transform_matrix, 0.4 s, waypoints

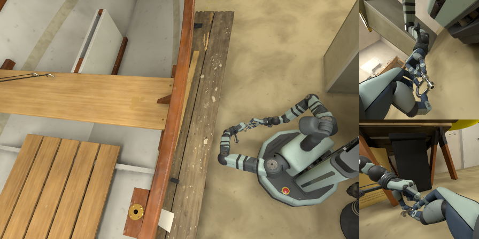R 432 33 132, 1 90 -43, 97 9 21, 0, tips 12 32 104, 14 44 105, 6 36 60, -8 34 53. L 457 60 112, 1 -42 -91, 1 91 -42, 14, tips 14 -20 91, 15 -56 92, 6 -37 53, -9 -36 47. Camera 6 592 1917, 43 -8 -90, -56 -81 -19
right matrix: -0.227 0.974 0.009 0.432 0.425 0.091 0.901 0.033 0.876 0.209 -0.434 0.132; gripper: 0.000; thumb: 0.012 0.032 0.104; index: 0.014 0.044 0.105; middle: 0.006 0.036 0.060; ring: -0.008 0.034 0.053
left matrix: -1.000 0.005 0.007 0.457 0.002 0.909 -0.417 0.060 -0.009 -0.417 -0.909 0.112; gripper: 0.014; thumb: 0.014 -0.020 0.091; index: 0.015 -0.056 0.092; middle: 0.006 -0.037 0.053; ring: -0.009 -0.036 0.047

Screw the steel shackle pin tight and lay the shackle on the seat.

right matrix: 0.510 0.860 0.012 0.431 0.365 -0.229 0.902 0.032 0.779 -0.455 -0.431 0.132; thumb: 0.014 0.043 0.101; index: 0.016 0.034 0.102; middle: 0.006 0.036 0.056; ring: -0.008 0.034 0.051
left matrix: -1.000 0.005 0.007 0.457 0.002 0.909 -0.417 0.061 -0.009 -0.417 -0.909 0.112; gripper: 0.000; thumb: 0.015 -0.031 0.087; index: 0.016 -0.045 0.087
